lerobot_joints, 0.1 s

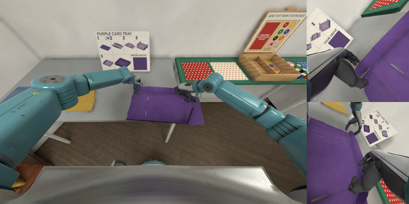R joints 48 43 -55 98 54 -56 6, 513 -173 93, 0 0 -100, 77 63 0, 27, tips 17 18 106, 16 75 107, 6 43 74. L joints 77 16 -100 55 56 -41 49, 633 117 46, -5 1 -100, -98 17 5, 63, tips 15 -8 124, 21 -86 125, 4 -86 125. Torso joints 355. Base. Head 0 55. Camera 124 0 600, 57 0 -82, 0 -100 0
{"right_j1.pos": 47.6, "right_j2.pos": 42.6, "right_j3.pos": -55.3, "right_j4.pos": 98.3, "right_j5.pos": 53.6, "right_j6.pos": -56.2, "right_j7.pos": 5.9, "right_grip.pos": 28, "right_thumb_x.pos": 16.5, "right_thumb_y.pos": 17.5, "right_thumb_z.pos": 106.4, "right_index_x.pos": 16.3, "right_index_y.pos": 75.4, "right_index_z.pos": 107.5, "right_middle_x.pos": 6.2, "right_middle_y.pos": 43.4, "right_middle_z.pos": 74.0, "left_j1.pos": 76.7, "left_j2.pos": 16.3, "left_j3.pos": -100.2, "left_j4.pos": 55.5, "left_j5.pos": 56.0, "left_j6.pos": -40.7, "left_j7.pos": 48.8, "left_grip.pos": 65, "left_thumb_x.pos": 15.3, "left_thumb_y.pos": -8.2, "left_thumb_z.pos": 124.3, "left_index_x.pos": 20.6, "left_index_y.pos": -86.1, "left_index_z.pos": 125.2, "left_middle_x.pos": 4.2, "left_middle_y.pos": -85.7, "left_middle_z.pos": 125.4, "t1.pos": 354.9, "forward.pos": 0.0, "left.pos": 0.0, "turn_left.pos": 0.0, "pan.pos": 0.0, "tilt.pos": 55.1}

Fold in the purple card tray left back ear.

{"right_j1.pos": 47.6, "right_j2.pos": 42.7, "right_j3.pos": -55.3, "right_j4.pos": 98.3, "right_j5.pos": 53.6, "right_j6.pos": -56.2, "right_j7.pos": 5.9, "right_grip.pos": 28, "right_thumb_x.pos": 16.4, "right_thumb_y.pos": 17.9, "right_thumb_z.pos": 106.6, "right_index_x.pos": 15.7, "right_index_y.pos": 75.7, "right_index_z.pos": 107.8, "right_middle_x.pos": 6.2, "right_middle_y.pos": 43.4, "right_middle_z.pos": 73.9, "left_j1.pos": 75.2, "left_j2.pos": 15.2, "left_j3.pos": -100.1, "left_j4.pos": 53.0, "left_j5.pos": 55.6, "left_j6.pos": -39.2, "left_j7.pos": 48.1, "left_grip.pos": 65, "left_thumb_x.pos": 15.3, "left_thumb_y.pos": -8.0, "left_thumb_z.pos": 124.3, "left_index_x.pos": 20.5, "left_index_y.pos": -86.0, "left_index_z.pos": 125.3, "left_middle_x.pos": 4.3, "left_middle_y.pos": -85.2, "left_middle_z.pos": 125.4, "t1.pos": 355.0, "forward.pos": 0.1, "left.pos": 0.0, "turn_left.pos": 0.0, "pan.pos": 0.0, "tilt.pos": 55.1}
